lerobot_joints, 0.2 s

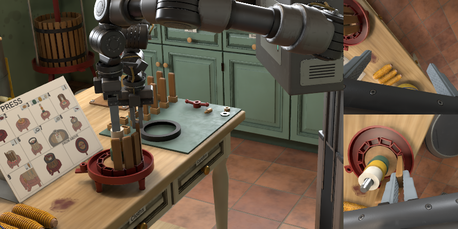R joints 99 10 -119 92 -63 8 88, 531 -102 195, 0 0 -100, -99 10 0, 11. L joints 110 14 -113 80 -75 23 155, 594 152 331, 0 0 -100, 0 100 0, 110. Torso joints 850. Base. Camera 573 1552 916, -8 -92 -39, -99 12 -6
{"right_j1.pos": 99.4, "right_j2.pos": 9.7, "right_j3.pos": -118.7, "right_j4.pos": 92.2, "right_j5.pos": -62.7, "right_j6.pos": 8.0, "right_j7.pos": 88.1, "right_grip.pos": 10, "left_j1.pos": 110.2, "left_j2.pos": 13.6, "left_j3.pos": -113.3, "left_j4.pos": 79.7, "left_j5.pos": -75.5, "left_j6.pos": 22.5, "left_j7.pos": 155.0, "left_grip.pos": 100, "t1.pos": 849.7, "forward.pos": 0.0, "left.pos": 0.0, "turn_left.pos": 0.0}

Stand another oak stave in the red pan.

{"right_j1.pos": 97.9, "right_j2.pos": 9.6, "right_j3.pos": -119.2, "right_j4.pos": 91.4, "right_j5.pos": -62.0, "right_j6.pos": 6.8, "right_j7.pos": 87.5, "right_grip.pos": 0, "left_j1.pos": 110.2, "left_j2.pos": 13.6, "left_j3.pos": -113.3, "left_j4.pos": 79.7, "left_j5.pos": -75.4, "left_j6.pos": 22.5, "left_j7.pos": 155.0, "left_grip.pos": 100, "t1.pos": 849.8, "forward.pos": 0.0, "left.pos": 0.0, "turn_left.pos": 0.0}
